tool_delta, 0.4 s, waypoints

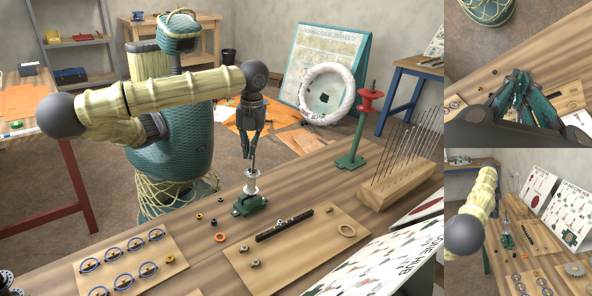R 86 450 723, 1 100 0, 98 -1 -22, 5. Base. Camera 622, 0 52 85, 100 0 0

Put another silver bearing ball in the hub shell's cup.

R484500503501499481497 B500500500
